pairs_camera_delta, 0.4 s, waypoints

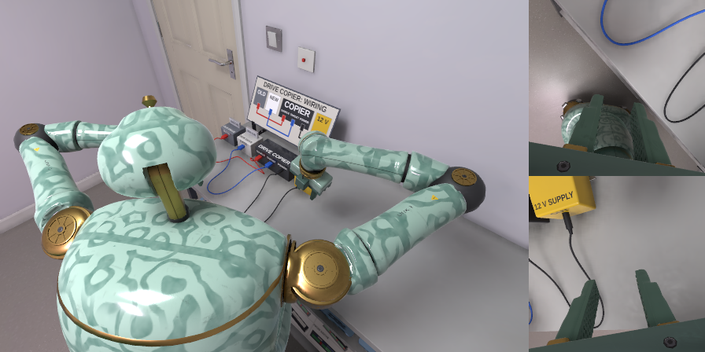R 128 43 850, 3 50 86, 69 61 -38, 40. L -229 20 933, 28 59 75, 95 -6 -31, 30. Base. Camera 779, -5 -73 -68

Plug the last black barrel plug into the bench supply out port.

R: position x=+0 y=+1 z=+0 rotation rx=-0.5 ry=-0.1 rz=+0.1 | L: position x=+0 y=+0 z=+0 | base forward=+0 left=+0 turn_left=+0.0
